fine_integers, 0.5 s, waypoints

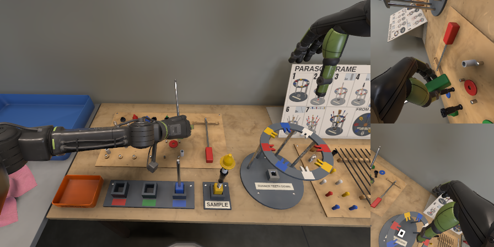R 423 -253 412, 0 0 -100, 100 0 0, 96, tips 15 -12 123, 21 106 124, 4 106 125, -13 107 122, -28 104 102. L 535 21 90, 72 5 -70, -8 100 -1, 21, tips 15 -30 124, 24 -65 125, 6 -65 125, -10 -43 56, -22 -42 51. Base. Head 0 49. Camera 102 -1 619, 66 0 -75, 0 -100 0
42285,-25336,41169,-22204,-22183,-1,9600,1492,-1203,12306,2112,10565,12424,394,10633,12532,-1256,10669,12163,-2815,10436,10223,53458,2125,8964,-961,23402,256,2059,1529,-2967,12377,2369,-6534,12506,570,-6519,12460,-1013,-4336,5580,-2191,-4164,5104,0,0,0,-12,8500

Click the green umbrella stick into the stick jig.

42248,-25259,41194,-22211,-22190,15,9600,1492,-1200,12307,2112,10562,12425,393,10631,12533,-1256,10666,12164,-2815,10434,10224,43641,9747,9321,-236,19554,49,597,1730,-5063,11678,2237,-5504,12194,572,-5592,12146,-1026,-4365,5556,-2123,-4076,5186,-5,3,0,-18,8495
